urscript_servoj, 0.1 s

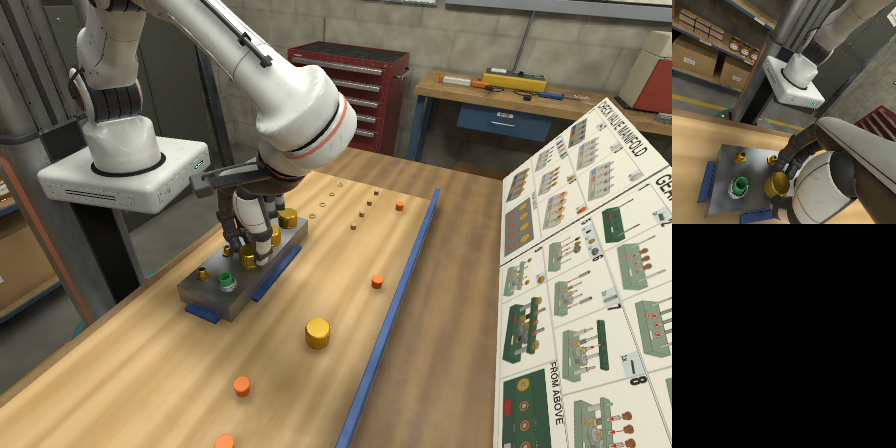R joints 34 44 67 -44 134 140, 501 -302 80, -1 0 -100, -72 69 0, 33, tips 17 39 176, 35 93 178, 8 93 178, -15 61 79, -31 60 72. Torso joints 514. Base. Camera 694 -722 454, -10 81 -58, 99 16 6
servoj([0.5995, 0.7637, 1.1763, -0.7674, 2.3366, 2.4416])
rq_move(194)
set_thumb([0.017, 0.039, 0.176])
set_index([0.035, 0.093, 0.178])
set_middle([0.008, 0.093, 0.178])
set_ring([-0.015, 0.061, 0.079])
set_little([-0.031, 0.060, 0.072])
set_torso([0.514])
set_base([0.000, 0.000, 0.0000])

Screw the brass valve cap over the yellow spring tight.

servoj([0.5912, 0.7654, 1.1700, -0.7966, 2.3514, 2.4029])
rq_move(187)
set_thumb([0.017, 0.037, 0.176])
set_index([0.035, 0.096, 0.177])
set_middle([0.008, 0.096, 0.178])
set_ring([-0.015, 0.062, 0.079])
set_little([-0.030, 0.059, 0.073])
set_base([0.000, 0.000, 0.0001])
